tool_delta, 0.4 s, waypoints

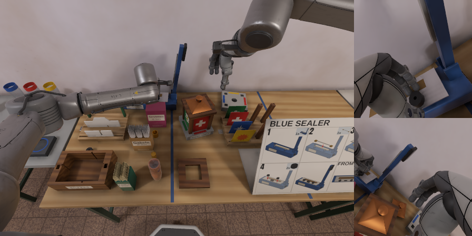R 136 331 445, 0 100 0, -15 0 99, 64, tips 12 11 134, 26 91 135, 7 91 136, -11 43 71. L -103 568 608, 1 100 -1, 6 -1 -100, 32, tips 15 -27 134, 26 -74 135, 7 -75 135, -11 -43 71. Base. Head 2 50. Camera 655, 0 77 64, 100 0 0

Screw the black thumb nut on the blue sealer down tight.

R500500500500500500501t500499500i500500500m500500500r500500499 L501500501501499432489t501493500i500506500m500507500r500500500 B500500500 E501500
